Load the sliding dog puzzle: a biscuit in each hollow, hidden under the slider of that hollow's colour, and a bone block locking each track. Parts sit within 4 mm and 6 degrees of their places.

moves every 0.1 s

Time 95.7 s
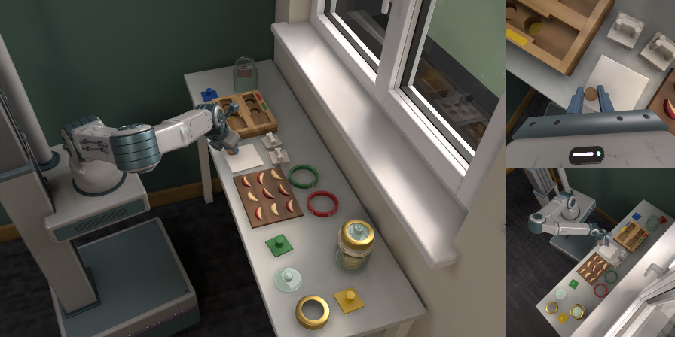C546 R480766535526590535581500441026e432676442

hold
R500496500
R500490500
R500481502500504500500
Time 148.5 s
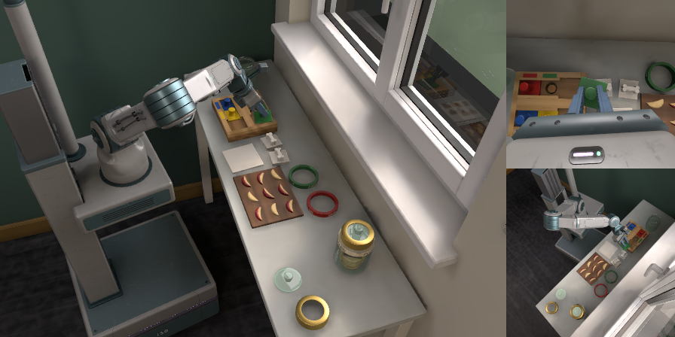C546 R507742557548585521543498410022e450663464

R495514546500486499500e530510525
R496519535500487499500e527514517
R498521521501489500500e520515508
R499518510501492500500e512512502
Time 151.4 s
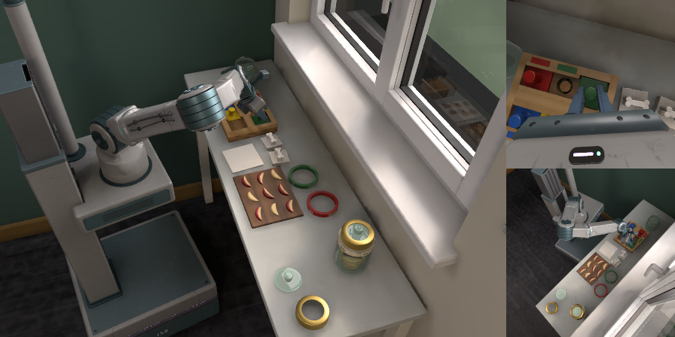C546 R505759570538588530562500421022e467673473

R494501516
R492501521e510502518
R492501524e512503520
R492501524e511502521
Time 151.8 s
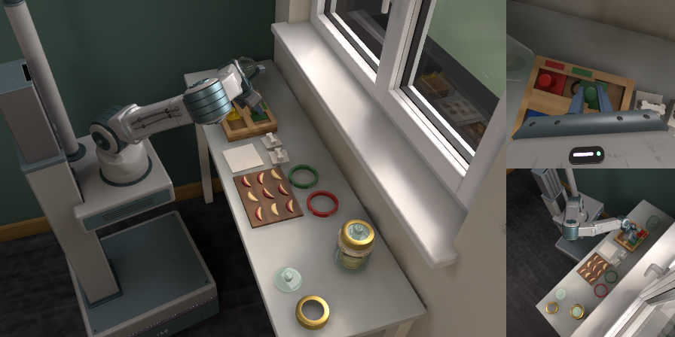C546 R503759579537588530562500421022e470673480

R493501520e508501519
R495501515
R497501508
R498501504
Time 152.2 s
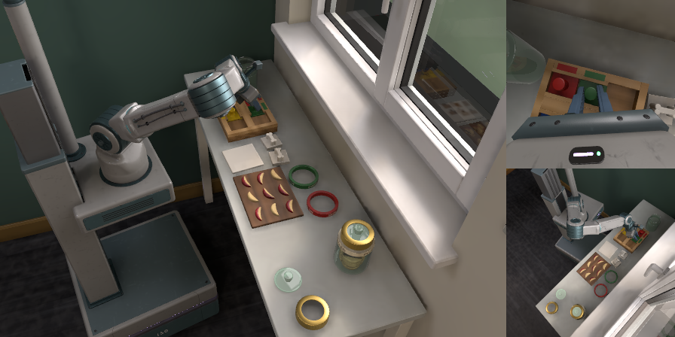C546 R501759584537588530562500421022e472673486

hold
R500501501500500500510
hold
hold
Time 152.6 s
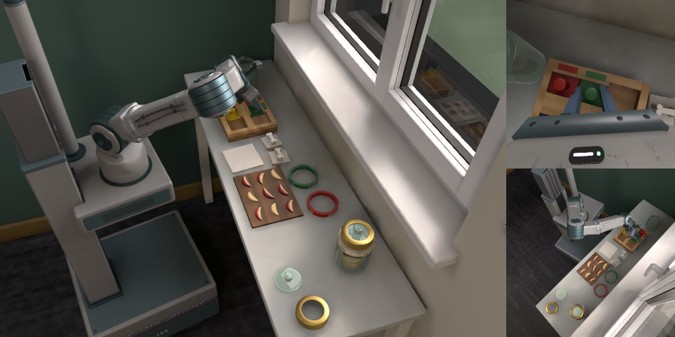C546 R501759584537588530562500421032e472673486

hold
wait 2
R499496499
R499491499
R499486496500502500500
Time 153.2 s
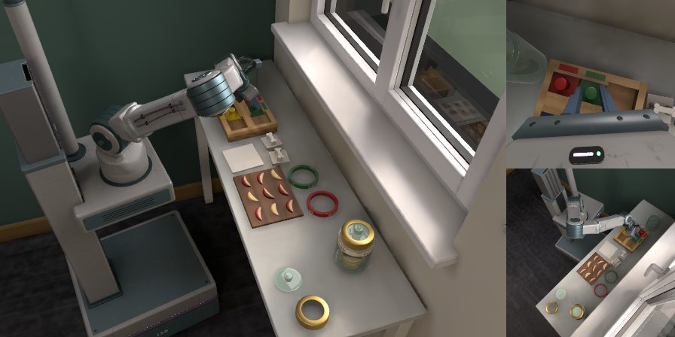C546 R500757584538588530562500421032e472672486

R499484492500504500500
R502486481500506500500e487491485
R506489469500507500500e484493476
R510493458500507501500e480495468
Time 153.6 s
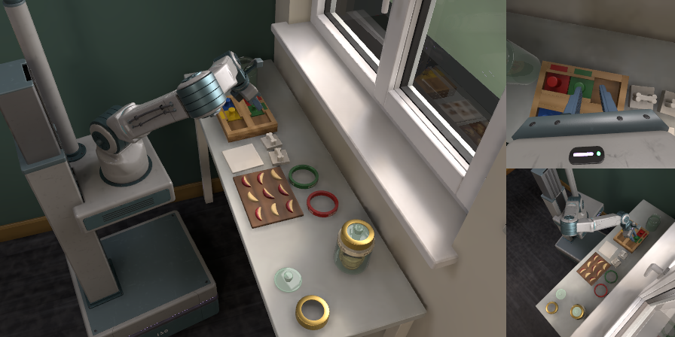C546 R502751575540588526555500416032e466668480

R511495452499506501528e477496464
R512498449499506500500e475499463
R512499450500506500500e475501464
R512501456500507500500e478502470
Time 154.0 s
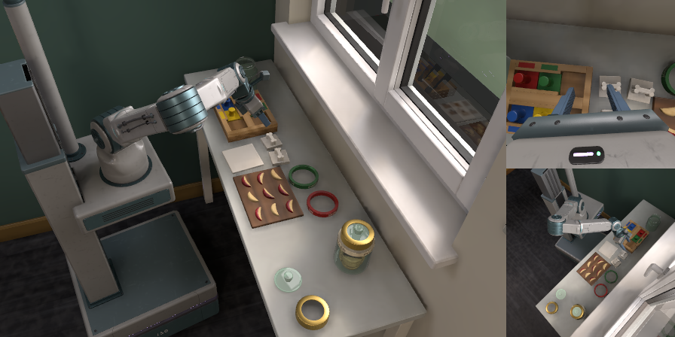C546 R506750554541588523547501412060e456668465

R511502463500507500500e483502478
R509504475499506500500
R506504486499505500500
R504504495
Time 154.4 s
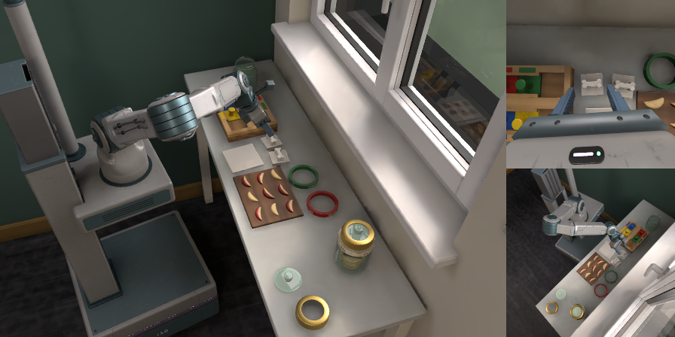C546 R510752545543588519540500408060e452668459

R502502499500502500500
R500501500
hold
hold
hold
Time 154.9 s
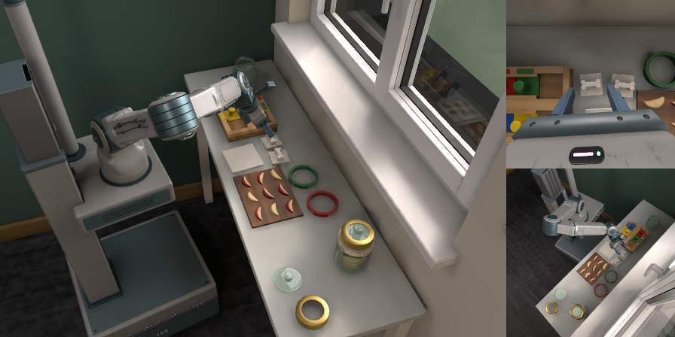C546 R510752545543588518539500408060e452668460

R501503501
R503507501
R505513502500501500500
R507517503
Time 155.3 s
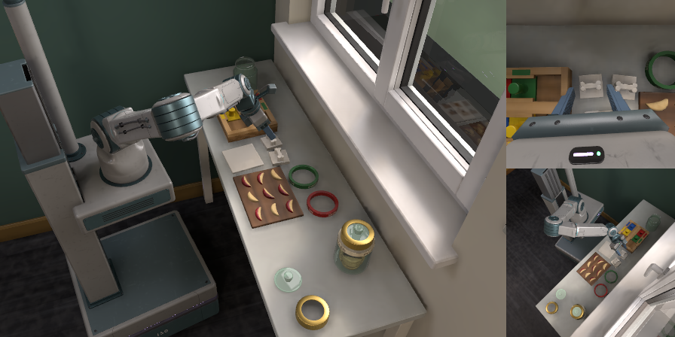C546 R511756546543588518538500408060e454669460

R507519504500501500500
R507519504e515514503
R506515503
R505510502
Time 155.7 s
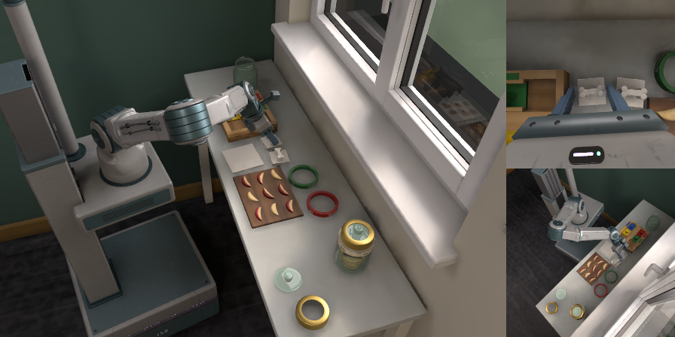C546 R514763547543588518538500407060e460674462

R503505501
R502503500
hold
R500500500
hold
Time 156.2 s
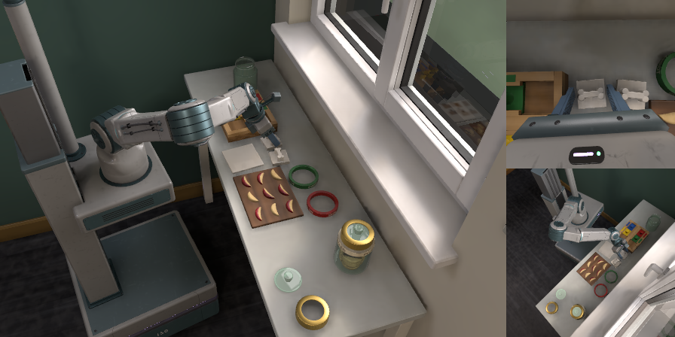C546 R515764547543588518538500407060e461675463

R500500500500500500480
R500500500
hold
hold
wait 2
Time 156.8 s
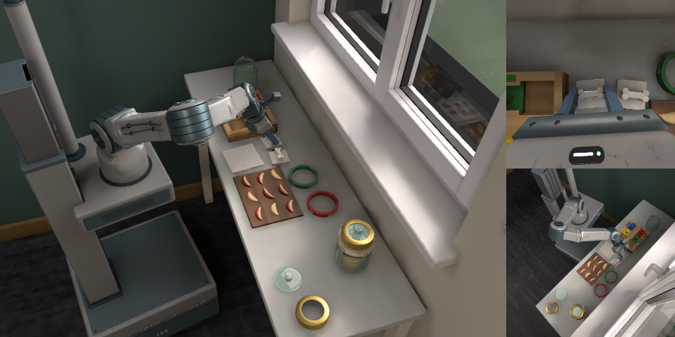C546 R515764547543588518538500407047e461675463

R500496500
R500491500
R499481501500501499500
R498474504
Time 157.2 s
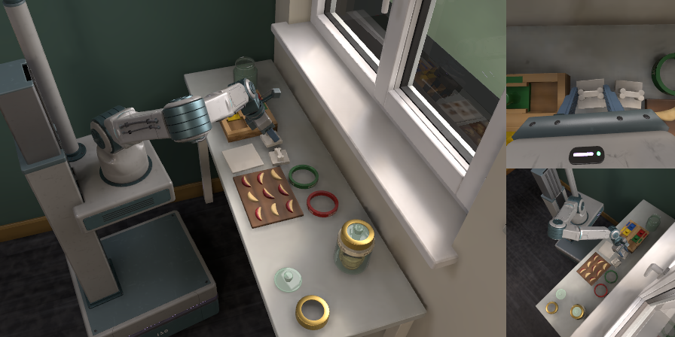C546 R515759548544588518537500407047e459673463

R495468511501502498500e490484506
R493469519501503498500e494484511
R488477528501503497500e502485520
R485487535501502497500e508487528
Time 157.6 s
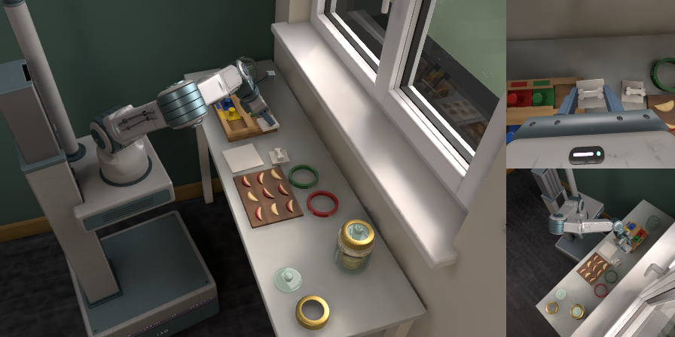C546 R511748556548586517534500406047e457666468

R485497536501502498500e512492530
R487502532501502498500e513496529
R490506524
R493507515501501499500
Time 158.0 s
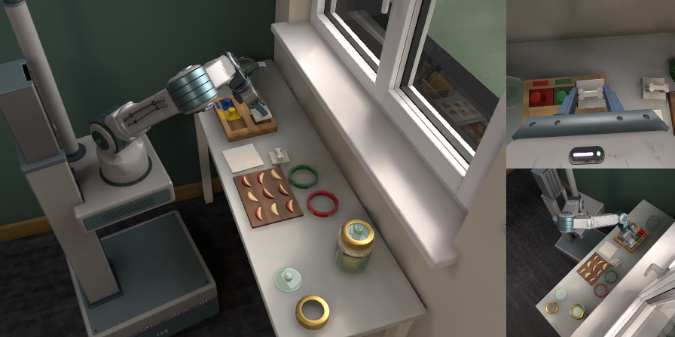C546 R506749568550585517532500405047e462664479

R497507507
R499505503500500499500
R500503500
R499502500
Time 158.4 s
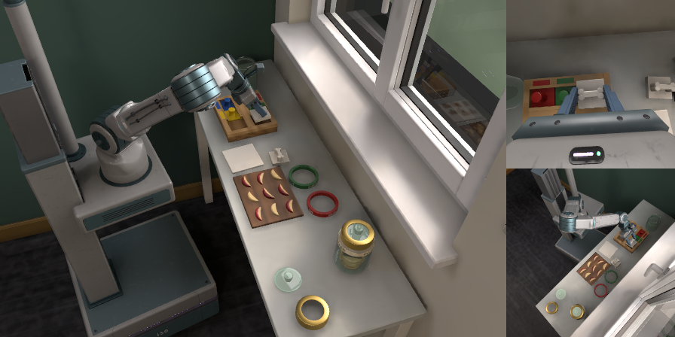C546 R506751569551584517531500405047e463664481

hold
R500500500
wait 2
R500500500500501500500
R501502501
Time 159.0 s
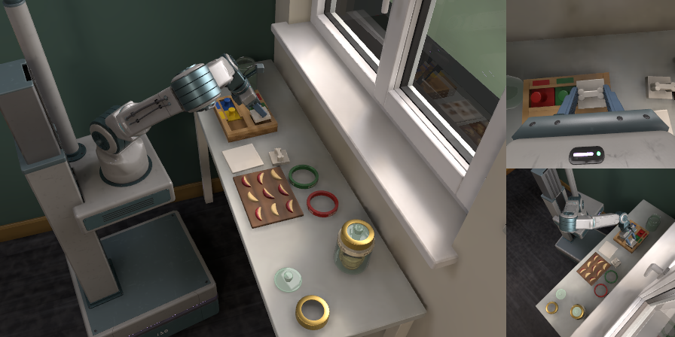C546 R506751569551584517531500405047e463664481

R501504501
R501505500
R500505499
R499505500
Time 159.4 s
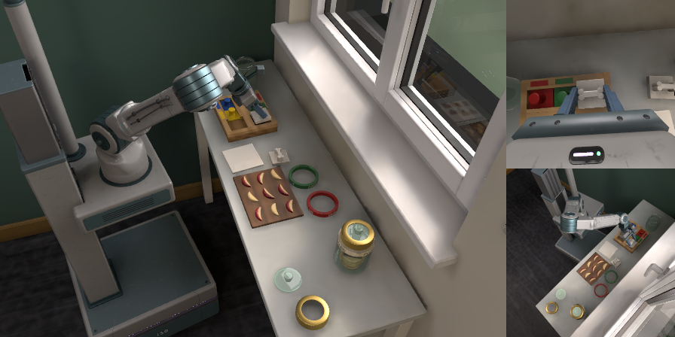C546 R506753569551584516530500405047e464665482

R499504500
R499504500500500501500
R500504500499500502500
R501505500499500504500
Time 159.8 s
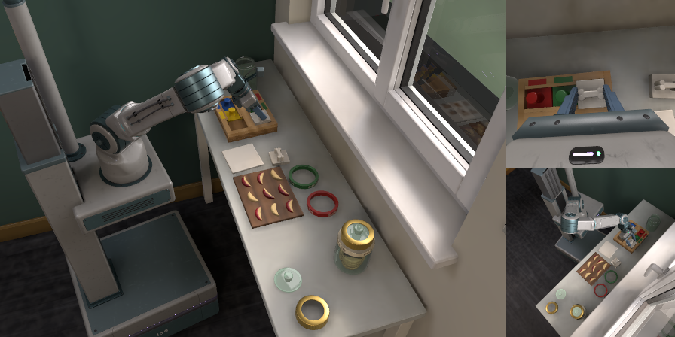C546 R506755569550585516530500405047e465666482

R502505501498500505500
R501506500499500504500
R501506500499500502500
hold
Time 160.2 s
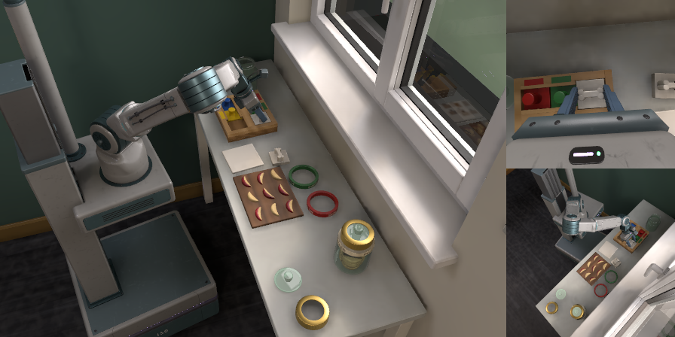C546 R506758570545588514530500405047e467667483

hold
R500501500500500501510
R500501500500500501509
hold
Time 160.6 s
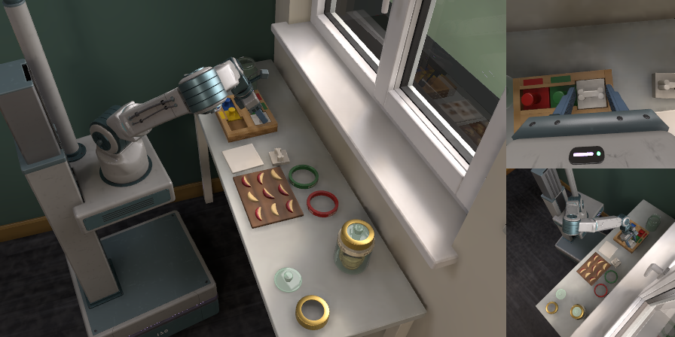C546 R506758570545588514530500405056e467668483

hold
R500499500
R499496499e499500498
R498492496e496498495
R496487489500501500500e489493489
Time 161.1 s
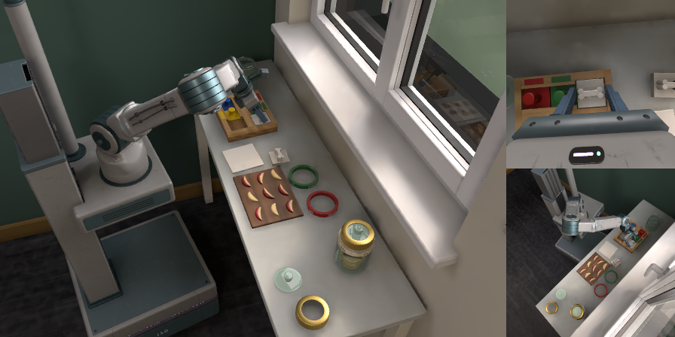C546 R506756569545588514530500405056e467667482

R497484480e482489482
R500486468499502501500e478491474
R504492456499504502504e476495467
R508498450499504503500e476500464
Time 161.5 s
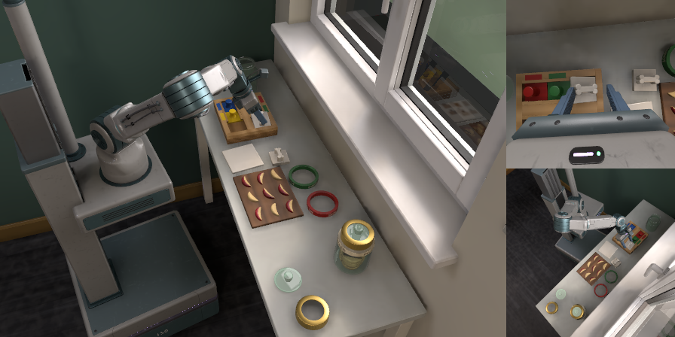C546 R505751558544589513528501404061e458664472

R512500448498504503500e477503465
R515502448498504503500e479506469
R518505450498505503500e482508473
R517507455497504503500e487508479
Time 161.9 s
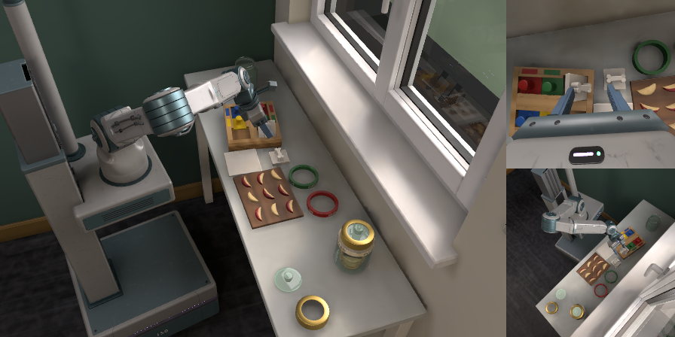C546 R510749539542590513523503403062e449666458

R515511461496503502500e491508485
R511515470496503502500
R508518479
R508519486
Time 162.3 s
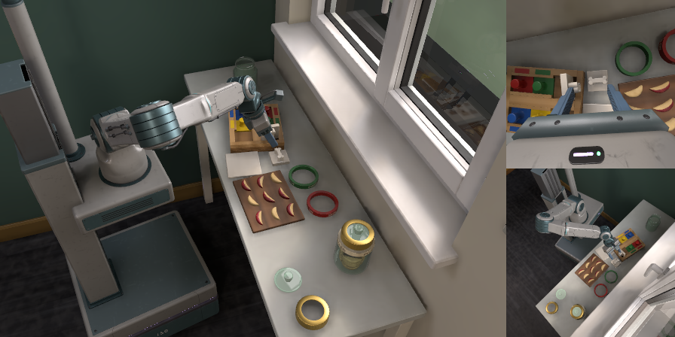C546 R513748530540590514522505403063e444669452

R508520488
R507520490
hold
hold
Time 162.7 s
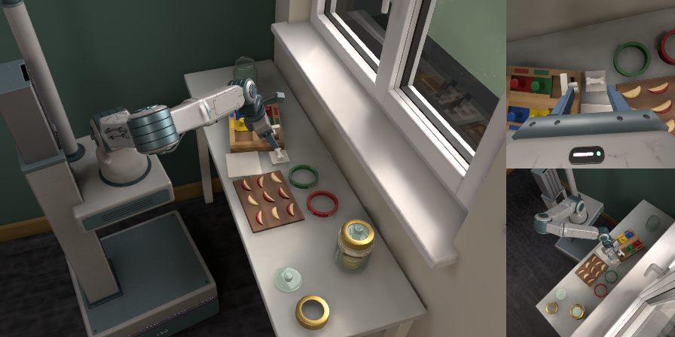C546 R513748528540590516523507403062e443670450

hold
hold
R506520495
hold
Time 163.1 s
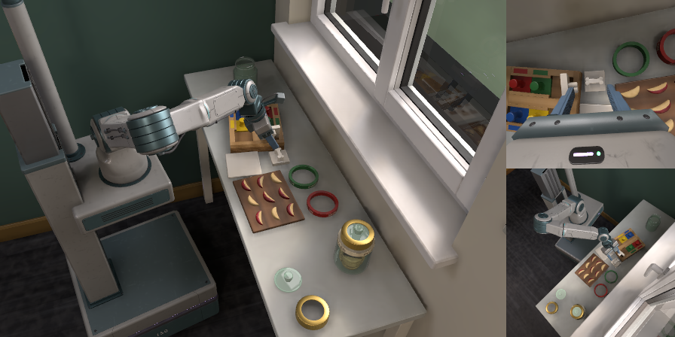C546 R514748527540590516523507403061e443670450

R506518495
R505515495
R504511496
R503506497
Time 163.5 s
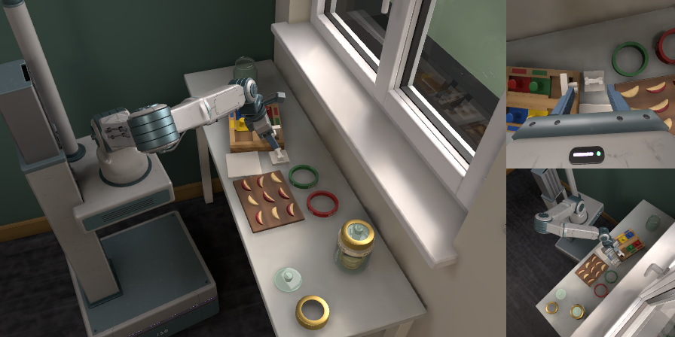C546 R514748527540591514522506403061e442669450

R501502498
R500496500
R498486501
R499483501e496493502
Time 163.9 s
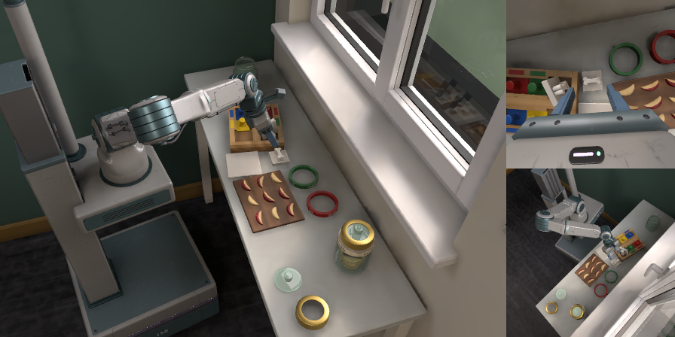C546 R514746527540591509520501402061e442666453

R499481502
R497480505
R494485513500502499500
R490493521500504498500
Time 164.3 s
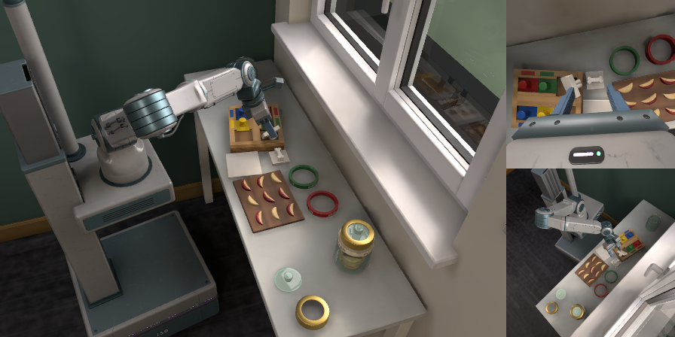C546 R512738530541591508518500402061e441663455

R487499530500506498500
R485501533500506498500e510484527
R485502532501506498500e510487527
R487502528501505498500e508488525
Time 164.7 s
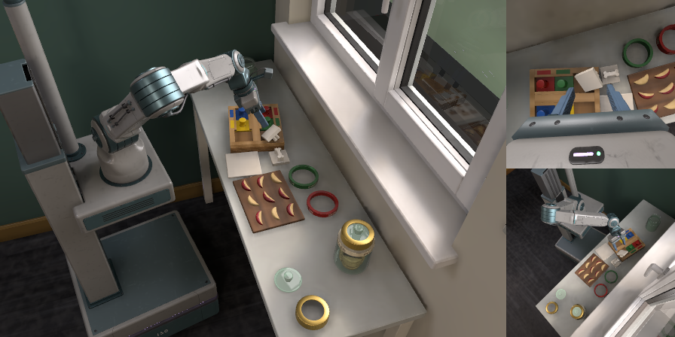C546 R506739543544590505510500400061e444656466

R489502522500504498500e506491521
R493501515500503499500e505494515
R496501508
R498500504
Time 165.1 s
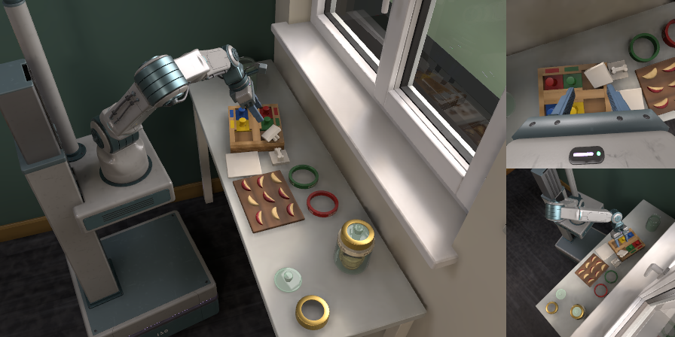C546 R504739549545589503506500400061e446653472

hold
hold
hold
R497503497500500500475
R492506494500500501500
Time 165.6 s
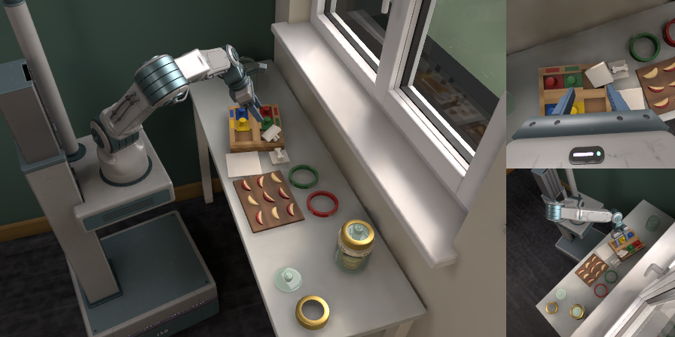C546 R503739549545589503506500400046e445653472

R484510488500500502500
R478514483500500504500
R473519479500500505500e489504483
R473522479500500505500e491506483
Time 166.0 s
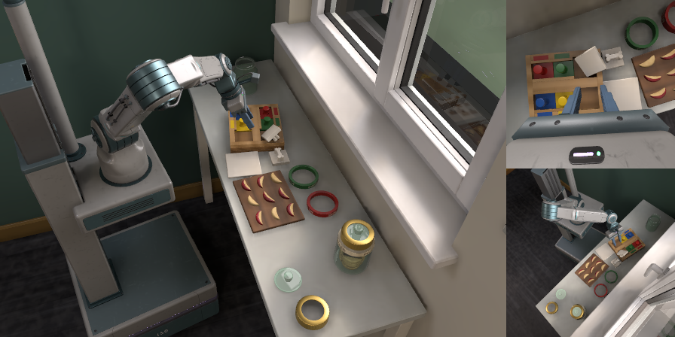C546 R495745543541591503506500400036e441653467

R481525483499500504500e498507489
R491526489e507507496
R501526496500500501500
R506524498
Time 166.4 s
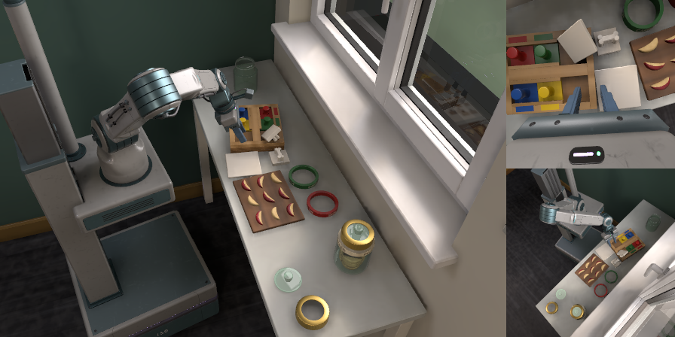C546 R490755538538593503506500400036e443656465

R507519500
R506514501
R504509500
R502505500
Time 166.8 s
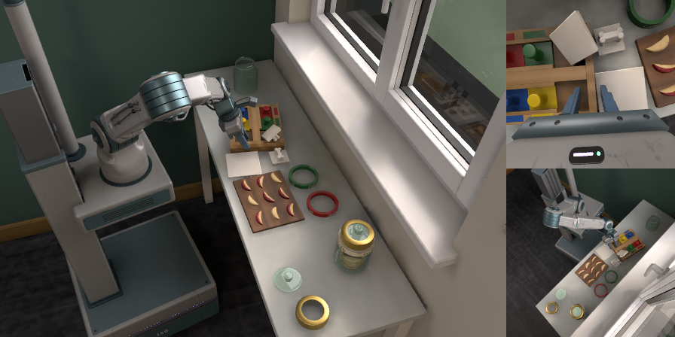C546 R493761538537593503506500400036e448659466

hold
hold
R500500500500500500472
hold
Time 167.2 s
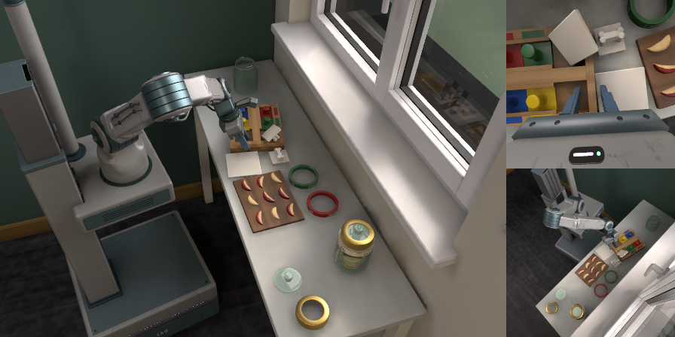C546 R493762538538593503506500400034e449660466

hold
R500500500500500500500
hold
hold
R500499503500499500500
